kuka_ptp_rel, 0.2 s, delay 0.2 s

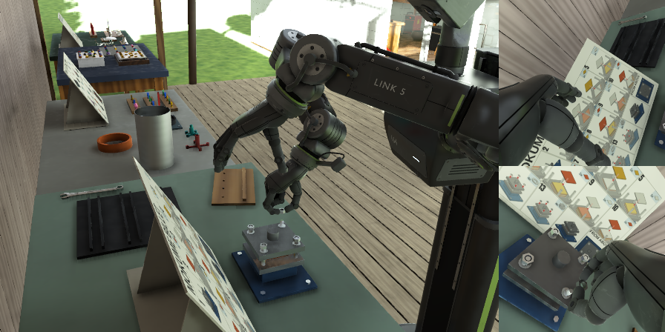R joints 109 2 -109 106 65 -71 102, 449 113 118, 0 0 -100, 98 19 0, 3, tips 14 27 90, 15 50 91, 5 36 56, -8 35 50, -18 34 46. L joints 131 61 -110 99 101 -68 18, 538 272 312, 0 0 -100, -94 34 0, 81, tips 13 10 103, 18 -89 104, 3 -90 105, -11 -90 102, -24 -88 86. Torso joints 687. Base. Camera 641 927 619, -13 -90 -42, -99 15 0

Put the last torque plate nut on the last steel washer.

R: GRIP(0.7)
